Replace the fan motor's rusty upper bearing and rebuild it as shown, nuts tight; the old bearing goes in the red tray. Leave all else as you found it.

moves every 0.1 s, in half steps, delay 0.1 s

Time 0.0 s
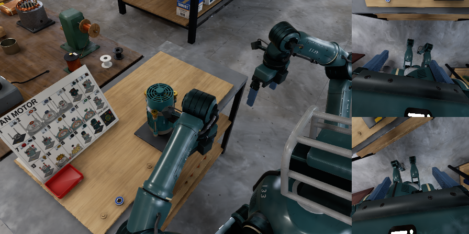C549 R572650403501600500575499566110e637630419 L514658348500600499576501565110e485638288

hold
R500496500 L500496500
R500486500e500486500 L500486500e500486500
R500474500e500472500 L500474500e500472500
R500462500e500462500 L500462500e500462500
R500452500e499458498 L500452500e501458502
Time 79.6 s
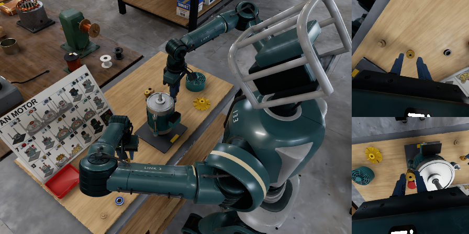C549 R503691446500600500473500404025e567625484 L455732393500600500400500504035e457640326

R500500500501382502500
R500500500502382499500e500510503
R500500500503382500500
R500500500501380502500
R500500500500380500500
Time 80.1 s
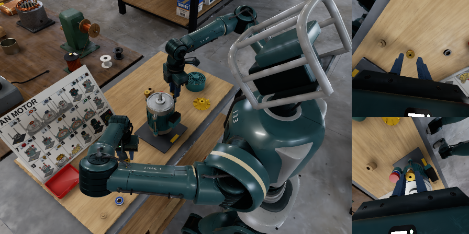C549 R503691446500600500565500424025e567628485 L455732393500600500400500504035e457641326

R500500500503382500500
R500500500501382502500e498508501
R500500500500380500500
R500500500500382500500
R500500500500382500500
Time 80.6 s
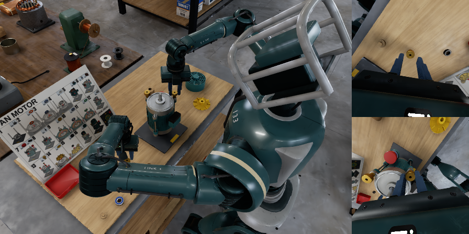C549 R503691446500600500594500535025e566633486 L455732393500600500400500504035e457640326

R500500500502382499500
R500500500503380500500e497504500
R500500500501380502500
R500500500502390499500
R500500500502430499500
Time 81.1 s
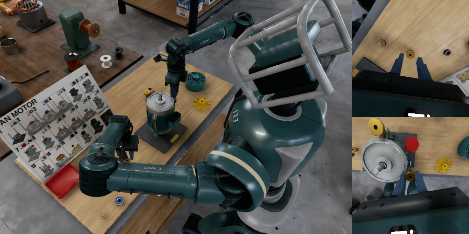C549 R503691446500600499512501599025e566636487 L455732393500600500400500504035e457640326

hold
hold
hold
R500500500500510500515
R500500500500524500509
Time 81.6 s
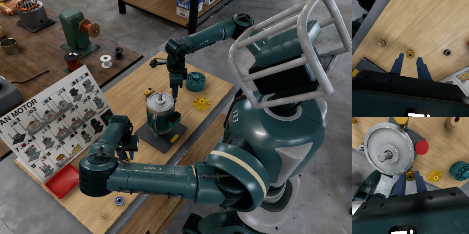C549 R503691446500600500493500600025e566636487 L455732393500600500400500504035e457640326

R500500500500560500500
R500500500500594500500e500486497
R500500500500612500500
R500500500500614500500
R500500500500614500500
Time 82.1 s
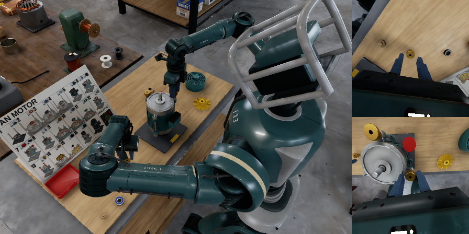C549 R503691446500600500561500579034e566634487 L455732393500600500400500504035e457640326

R500500500498614501500e504486499
R500500500498614501500
R500500500500614500500
R500500500500614500500
R500500500500614500500e503484498
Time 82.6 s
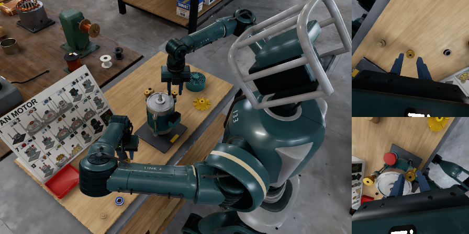C549 R503691446500600500600500496034e566631486 L455732393500600500400500504035e457640326

R500500500498614501500
R500500500498614501500
R500500500500614500500e502484496
R500500500500614500500
R500500500500614500500
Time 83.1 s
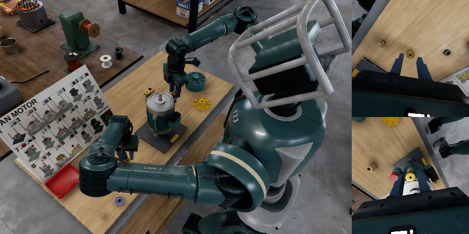C549 R503691446500600500536500407034e567627485 L455732393500600500400500504035e457641326

R500500500498614501500e501482494
R500500500498614501500
R500500500500614500500
R500500500500614500500
R500500500498614501500e501478492
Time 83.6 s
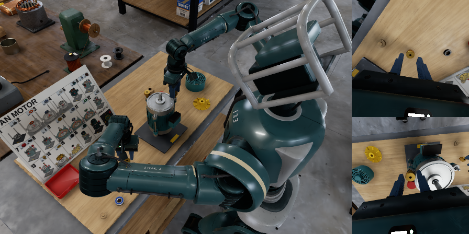C549 R503691446500600500445500417034e567623484 L455732393500600500400500504035e457640326

R500500500498614501500
R500500500499606498500
R500500500500568500500
R500500500500526500500
hold
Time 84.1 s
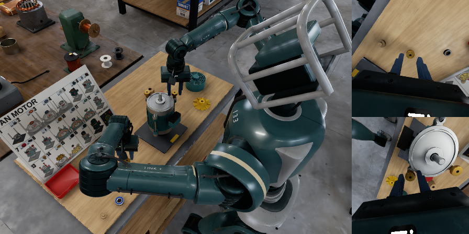C549 R503691446500600500400500495034e567619482 L455732393500600500400500504035e457640326

hold
R500500500500490500467
R500500500500474500500
R500500500500438500500
R500500500500404500500
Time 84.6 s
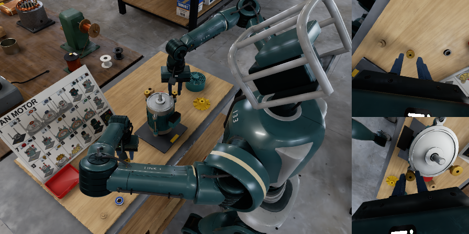C549 R503691446500600500402500482025e567620483 L455732393500600500400500504035e457640326

R500500500500390500500e499514506
R500500500503388500500
R500500500503386500500
R500500500502386499500
R500500500502386499500
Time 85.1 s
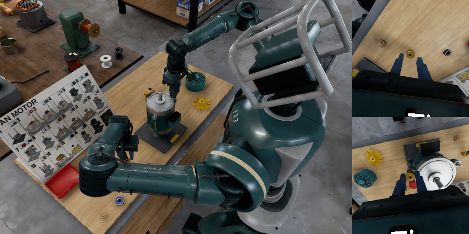C549 R503691446500600500455500411025e567624484 L455732393500600500400500504035e457640326

R500500500502386499500
R500500500502386499500e500510503
R500500500501384502500
R500500500501386502500
R500500500503386500500
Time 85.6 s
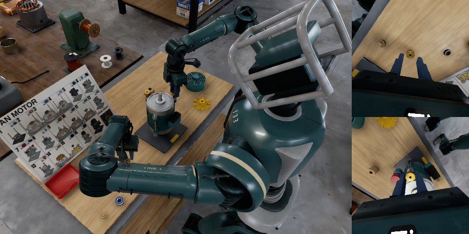C549 R503691446500600499556499417025e567628485 L455732393500600500400500504035e457641326

R500500500503386500500
R500500500503386500500e500510503
R500500500500386500500
R500500500500386500500
R500500500500386500500e502508503
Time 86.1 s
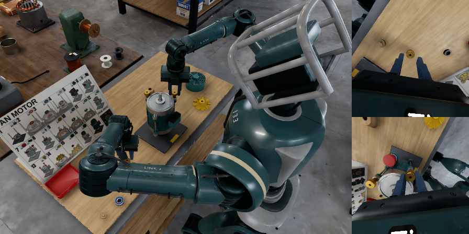C549 R503691446500600500598500518025e566633486 L455732393500600500400500504035e457640326

R500500500500384500500
R500500500502386499500
R500500500502386499500
R500500500500386500500
R500498500500394500500e501504502
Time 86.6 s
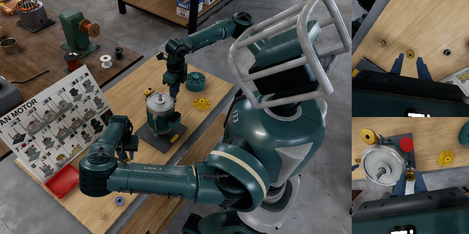C549 R503691446500600500542500591025e566635487 L455732393500600500400500504035e457640326

R500496500500432500500
R500492500
hold
hold
hold
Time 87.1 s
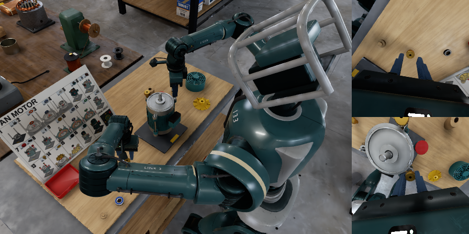C549 R503690446500600499492501600025e566635487 L455732393500600500400500504035e457640326

R500478500 L501466502500514500500
R500456500 L503430508500532500500
R503442510501508502500 L507406520500560500500
R507446527500518500500 L512402531498584501500
R513474560500530500500 L517400542498596501500e509458523
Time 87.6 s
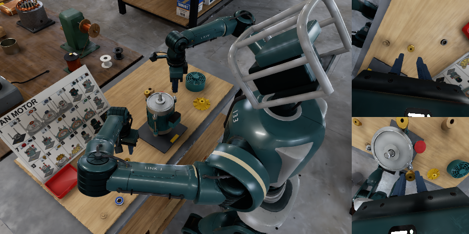C549 R503681448500600500496500600025e568631487 L456717396500600500407500536035e458633325

R517506586500536500500 L519404548500600500500e510460532
R519534595500538500500 L520406555500600500500
R518552588500538500500 L520412559498600501500
R516568577502538499500 L524424569498600501500
R516578570502538499500e531526512 L530436580498600501500
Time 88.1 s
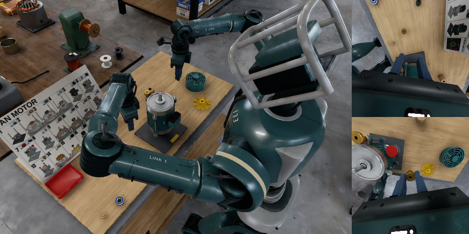C549 R507685467500600500525501597025e578635492 L461694408500600500463499593035e460626333

R514584564500538500500 L534454592498600501500
R512586558501540502500 L534472599500598500500
R511588553501540502500 L536490602500598500500e537510599
R510590552500538500500 L535500600500598500500e544514599
R511594546500538500500 L530506587500586503500
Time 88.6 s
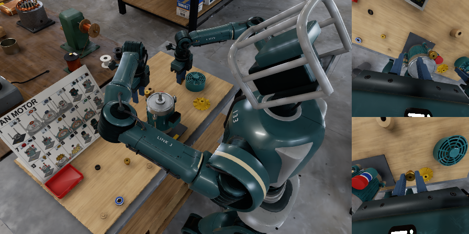C549 R510708484500600500559500581025e584644494 L469683433500600500552500586035e467626357

R508596536501536502500 L522508568501566502500
R505590521501532502500 L512504538501538502500
R501578509500526500500 L504500512501514502500
R500556503500516500500
R500534500
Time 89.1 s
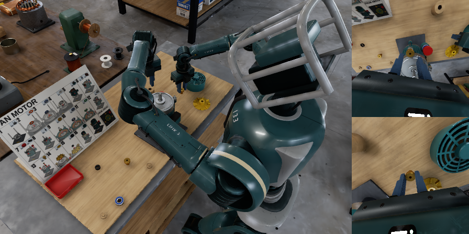C549 R512734492500600500582500558025e583656494 L475684447500600500587500550035e475629372

R500522500
R500520500
R499512498
hold
hold
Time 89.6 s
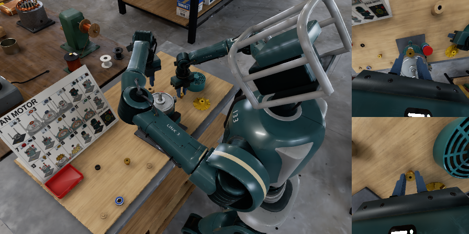C549 R512739492500600500582500557025e582658493 L475684447500600500587500550035e475629372

R500500500
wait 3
R500500500500500500514 L498522501500510500500
R500500500500500500511 L498542501500518500500
L500544500499518498500
L500530500500514500500
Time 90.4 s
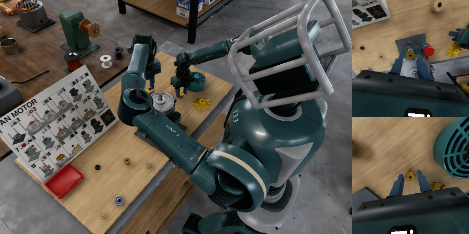C549 R512739492500600500582500557036e582658493 L474689447500600500590500543035e474633372

R500500500 L500516500500508500500
R500498500
R500484500
R499466498
R499460498
